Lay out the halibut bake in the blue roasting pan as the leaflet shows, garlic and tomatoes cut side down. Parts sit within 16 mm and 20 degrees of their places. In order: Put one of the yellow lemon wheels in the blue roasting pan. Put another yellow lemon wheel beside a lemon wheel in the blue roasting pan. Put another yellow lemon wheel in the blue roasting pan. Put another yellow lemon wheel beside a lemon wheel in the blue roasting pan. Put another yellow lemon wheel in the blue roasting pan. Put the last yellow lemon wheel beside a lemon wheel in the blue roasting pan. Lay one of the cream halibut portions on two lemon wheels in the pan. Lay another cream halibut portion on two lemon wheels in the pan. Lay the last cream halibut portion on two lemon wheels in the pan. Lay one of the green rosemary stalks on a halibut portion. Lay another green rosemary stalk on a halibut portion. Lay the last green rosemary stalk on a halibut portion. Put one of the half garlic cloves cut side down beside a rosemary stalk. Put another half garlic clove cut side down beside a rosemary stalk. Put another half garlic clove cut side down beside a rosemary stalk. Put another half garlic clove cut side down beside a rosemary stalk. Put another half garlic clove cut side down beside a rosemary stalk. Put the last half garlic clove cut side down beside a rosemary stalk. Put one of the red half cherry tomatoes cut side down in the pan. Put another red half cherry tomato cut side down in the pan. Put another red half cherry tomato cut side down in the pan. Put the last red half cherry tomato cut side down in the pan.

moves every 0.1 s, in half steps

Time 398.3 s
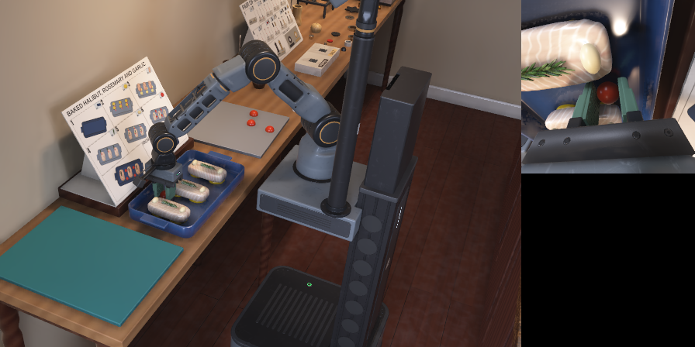C534 R445769616500600500409500541029e508667638

hold
R499504502
R500500500
hold
hold
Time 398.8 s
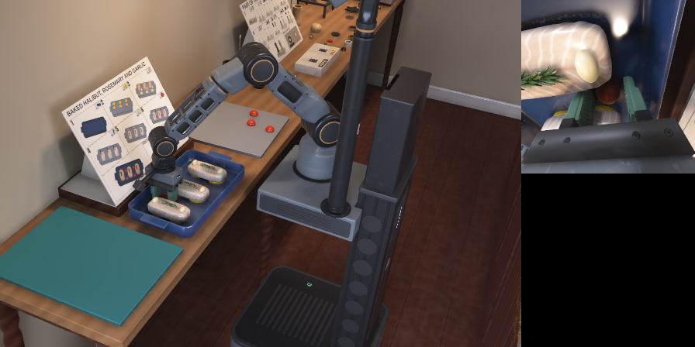C534 R445771616500600500409500541042e507668638

hold
hold
R500472500
R502442505500500500507
R512422526
R523426552
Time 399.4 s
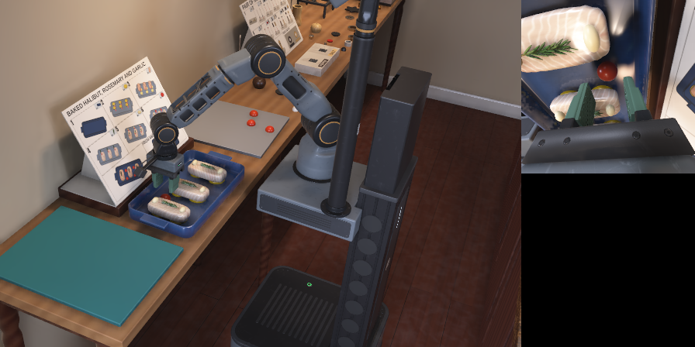C534 R446759620500600500409500541042e512663640

R533446577
R542468592
R546486601
R548496602
R546500601
